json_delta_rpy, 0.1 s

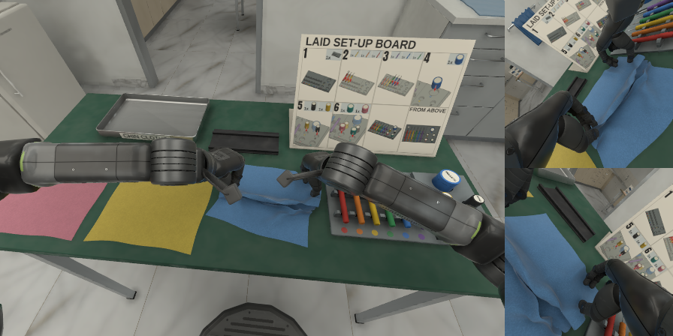R 445 -107 15, 0 -10 -100, 98 22 -2, 29, tips 15 24 124, 23 67 125, 6 70 125, -10 40 66, -22 39 59. L 408 90 42, 5 0 -100, -87 50 -5, 0, tips 17 -30 123, 22 -43 123, 6 -41 122, -10 -43 56, -22 -42 51. Base. Head 6 49. Camera 93 8 516, 62 6 -78, 10 -100 0

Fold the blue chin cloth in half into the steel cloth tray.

{"right": {"position": {"x": 3.8, "y": 0.0, "z": 0.0}, "grip": 0.33}}
